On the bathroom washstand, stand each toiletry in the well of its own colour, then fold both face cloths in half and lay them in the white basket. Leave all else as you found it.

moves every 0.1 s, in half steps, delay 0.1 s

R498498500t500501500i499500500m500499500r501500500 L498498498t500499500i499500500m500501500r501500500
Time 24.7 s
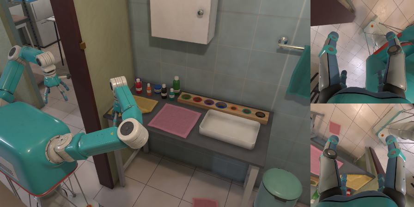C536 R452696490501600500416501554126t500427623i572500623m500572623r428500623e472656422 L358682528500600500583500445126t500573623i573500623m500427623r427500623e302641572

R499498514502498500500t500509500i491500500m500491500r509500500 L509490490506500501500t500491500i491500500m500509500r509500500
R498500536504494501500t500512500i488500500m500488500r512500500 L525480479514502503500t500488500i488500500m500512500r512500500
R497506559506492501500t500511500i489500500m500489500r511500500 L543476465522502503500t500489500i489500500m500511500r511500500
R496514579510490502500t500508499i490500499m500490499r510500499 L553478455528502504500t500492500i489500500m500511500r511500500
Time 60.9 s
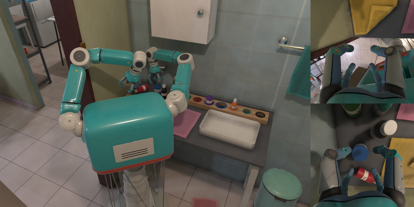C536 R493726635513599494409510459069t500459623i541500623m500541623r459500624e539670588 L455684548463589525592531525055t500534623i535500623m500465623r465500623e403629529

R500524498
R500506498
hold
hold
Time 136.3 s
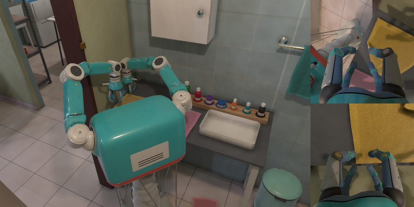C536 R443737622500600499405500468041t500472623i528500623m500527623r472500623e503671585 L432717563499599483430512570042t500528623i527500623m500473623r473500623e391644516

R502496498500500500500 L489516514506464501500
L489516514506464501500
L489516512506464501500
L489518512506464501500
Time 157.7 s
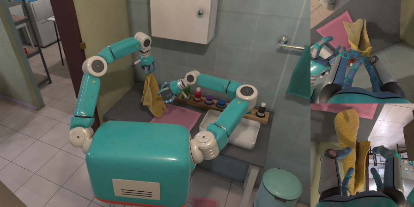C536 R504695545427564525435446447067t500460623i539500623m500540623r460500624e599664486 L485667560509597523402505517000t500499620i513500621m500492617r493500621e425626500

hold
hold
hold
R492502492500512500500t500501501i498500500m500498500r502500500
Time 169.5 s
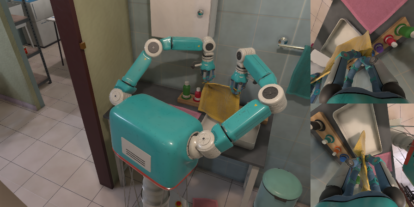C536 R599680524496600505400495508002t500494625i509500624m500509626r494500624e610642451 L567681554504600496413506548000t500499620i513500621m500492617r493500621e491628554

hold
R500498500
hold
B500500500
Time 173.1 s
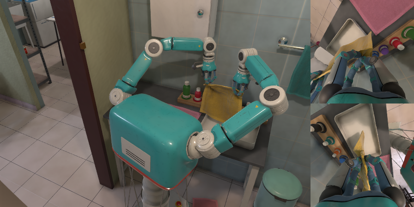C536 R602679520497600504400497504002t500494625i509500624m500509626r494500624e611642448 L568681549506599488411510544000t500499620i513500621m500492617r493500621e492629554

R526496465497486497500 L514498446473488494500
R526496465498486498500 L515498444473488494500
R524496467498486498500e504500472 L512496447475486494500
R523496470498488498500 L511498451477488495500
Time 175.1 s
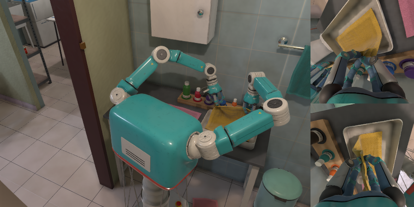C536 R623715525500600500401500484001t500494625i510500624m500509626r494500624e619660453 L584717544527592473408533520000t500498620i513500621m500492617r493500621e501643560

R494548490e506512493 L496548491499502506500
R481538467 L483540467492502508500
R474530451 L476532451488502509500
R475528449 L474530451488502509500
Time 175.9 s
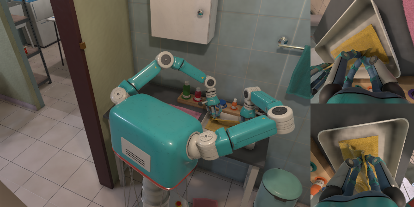C536 R618732515500600500401500484001t500494625i510500624m500509626r494500624e623665444 L579734534517591463406526520000t500498620i513500621m500491617r493500621e506651562

hold
hold
R498498498500498500500
hold
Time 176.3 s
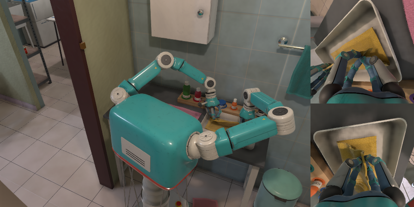C536 R618732515500600500401500484001t500494625i510500624m500509626r494500624e623665444 L579734534517591462406526520000t500498620i513500621m500491617r493500621e506651562

R497506493505498497500 L497500493499496504500
R492520480512494492500 L494508480493492511500
R486532470519492488500 L491516469490488516500
R485536468522492486500 L492520465490488518500
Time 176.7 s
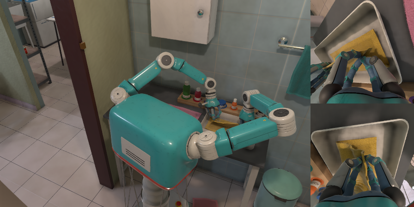C536 R617735513502600504402503482001t500494625i510500624m500509626r494500624e623665440 L578735532515591461404523517000t500498620i513500621m500491617r493500621e507652561

R485534474516492491500 L492522473493490515500
R491528486511494496500 L495522485496494509500
R495520495t500522484i472500478m500466474r528500476 L497516493t500487490i476500484m500514492r524500482
Rt500503495i489500490m500486489r509500491e500498502 L498508498t500500497i488500492m500504498r511500492
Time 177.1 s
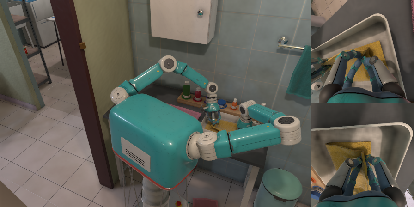C536 R615743508508598517403512478001t500494625i509500624m500509626r494500624e624668432 L577740527508590457401513509000t500498620i513500621m500491617r493500621e510656559

Rt500484499i512500498m500511497r484500499 Lt500515502i502500500m500493504r493500500
Rt500479500i520500500m500521498r478500500 Lt500519503i508500502m500488506r487500502
Rt500479500i521500501m500522498r475500500 Lt500519503i508500502m500486507
Rt500485500i515500501m500516500 Lt500515502m500491504
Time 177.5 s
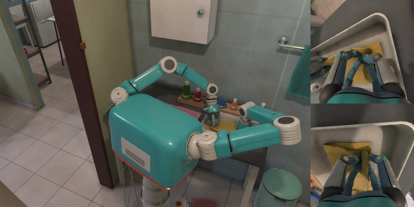C536 R614744508508598517403512478019t500483623i517500622m500516623r485500623e624667432 L577742526507590456401512509008t500508621i515500622m500487620r488500621e510657559

Rt500494499i506500500m500507500r492500500 Lt500506501i503500501
Rt500498500i501500500m500501500r498500500 Li501500500m500500499
Rr501500500 Lm500500499r499500500
Ri499500500r501500500
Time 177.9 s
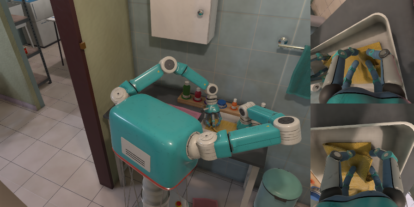C536 R614744508508598517403512478047t500470623i531500623m500530623r469500623e624667432 L577742526508590456401513509029t500521623i521500623m500479624r480500623e510657559

hold
hold
hold
hold
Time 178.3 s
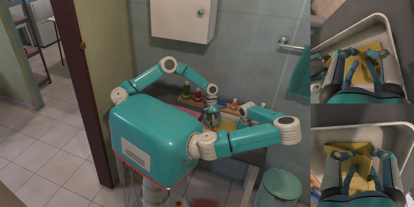C536 R614744508508598517403512478046t500470623i530500623m500530623r470500623e624667432 L577742526508590456401513509028t500521623i521500623m500479623r479500623e510657559

R498484500 L498480500
R495460503 L498452500
R479448522498500500500t500503499i496500499m500497499r503500499 L494426499
R452456549496500501500t500508498i489500497m500490497r511500497 L484408500502504500500
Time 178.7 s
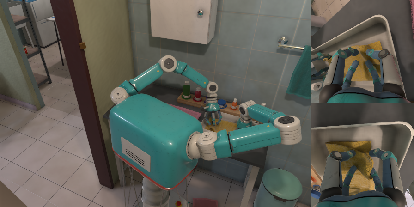C536 R614740508508598517403512478046t500470623i530500623m500530623r470500623e624666432 L577737527508590456401513509028t500521623i521500623m500479623r479500623e509654559

R433468569493498503500t500502500i497500500m500498500r502500500 L459422507504512501500t500507500i507500500m500493501r493500500
R428476574493498503500t500506499i492500498m500492498r508500498e482488598 L423464513508522502500
R426480573493498503500t500497501i504500502m500503502r496500502e473486600 L397500520512530501500m500494500
R426480573495500503500i504500501e468490597 L392516523512532501500
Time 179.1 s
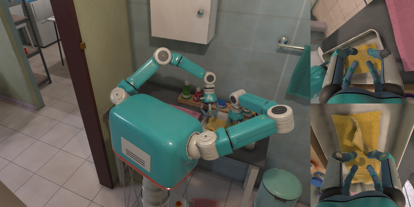C536 R602733521507599513403510476036t500475622i524500622m500525622r476500622e621663448 L568724528504591459402512518037t500526623i525500623m500475623r475500623e501642560

R427480576495500503500e462494594 L398520526512534501500
R428482574495498503500e457498591 L403516531515534499500
R426486573495498503500e451504589 L410508537515534499500
R424490573495498503500m500501500e445508586 L419500541513534497500
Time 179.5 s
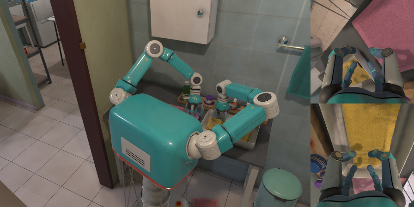C536 R584729539504600508403506475041t500473623i527500623m500527623r473500623e611662473 L543728536494595470411509545042t500528623i528500623m500472623r473500623e487633566

R422498570495498503500e440512583 L426496545513534497500
R422506570495498503500e434520581 L433492550513534497500
R423516567495500503500e432526575 L438490556513534495500
R425524561495500503500e426530571 L443492561513536495500
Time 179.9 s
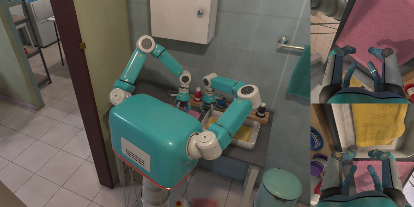C536 R570730553502600504404503473042t500472623i528500623m500528623r472500623e600664487 L529728545491597479424507564042t500528623i528500623m500472623r472500623e479629568

R435526551495498503500 L450498567512534494500
R455524535 L456502574512534492500e441514544
R473516520 L462506584512534492500e434538565
L470512594510534492500e433554571
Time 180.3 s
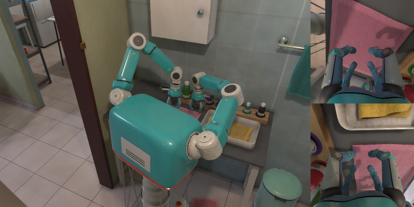C536 R556735564500600500404500473042t500472623i528500623m500528623r472500623e587670499 L519727560493599490443504582042t500528623i528500623m500472623r472500623e466629575

R498500502500500500500 L477520599510534492500e441554560
L482526598510532490500e445556551
L486532579508526492500e463548537
R498496498 L490538543503514497500
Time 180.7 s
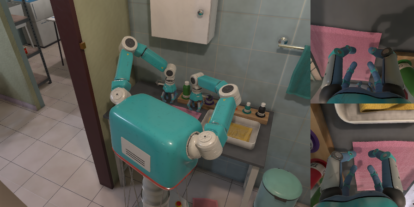C536 R555737565500600500404500473042t500472623i528500623m500528623r472500623e585671501 L514732581498600499466501594042t500528623i528500623m500472623r472500623e453641588

L497532514502506498500
hold
hold
hold
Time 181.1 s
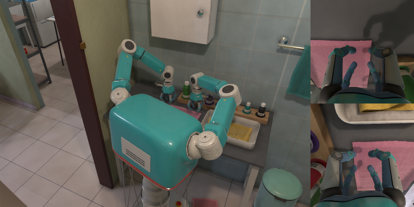C536 R555736565500600500404500473042t500472623i528500623m500528623r472500623e585671500 L513738587500600500473500596042t500528623i528500623m500472623r472500623e452645591

hold
hold
R502514498 L498514498
R503530497 L498530498
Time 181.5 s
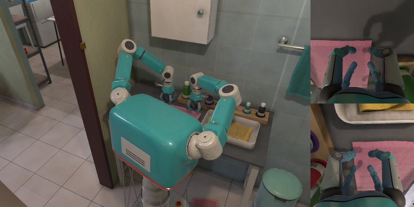C536 R555736565500600500404500473042t500472623i528500623m500528623r472500623e585671500 L513738587500600500473500596042t500528623i528500623m500472623r472500623e452645591

R503538495 L498538498e513526513
R503536497 L498536498e506532518
R500528498 L498530498e507528514
R498522498 L498522498
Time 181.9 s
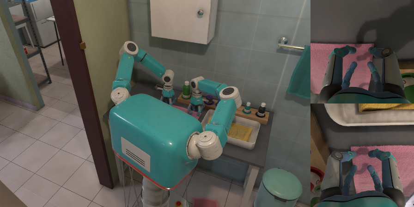C536 R556744565500600500404500473042t500472623i528500623m500528623r472500623e586676501 L513746587500600500473500596042t500528623i528500623m500472623r472500623e454650594

R498512498 L498510498
L498502498
hold
hold
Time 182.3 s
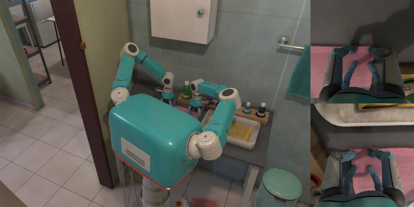C536 R556747565500600500404500473042t500472623i528500623m500528623r472500623e586677501 L513749587500600500473500596042t500528623i528500623m500472623r473500623e455652595

hold
hold
R498502498
Lm500500501
